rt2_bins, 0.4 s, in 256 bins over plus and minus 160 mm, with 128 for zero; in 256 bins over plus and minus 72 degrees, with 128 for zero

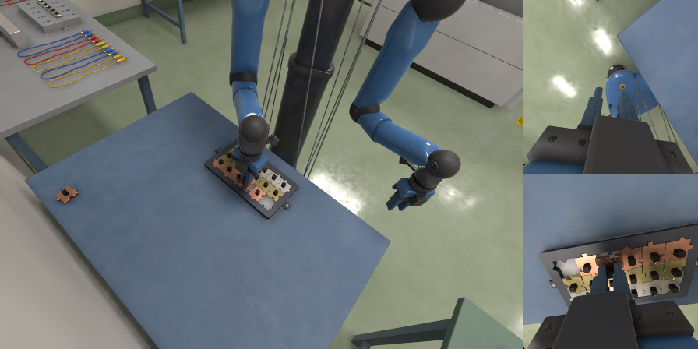R 348 -128 73, 0 0 -100, -48 -87 0, 13. L 327 364 88, 0 0 -100, 24 -97 0, 28. Base. Camera 834 -70 791, -58 -2 -81, -20 97 12

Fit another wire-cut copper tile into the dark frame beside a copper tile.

0 127 131 114 128 128 128 255 128 128 128 128 128 128 180 128 128 128
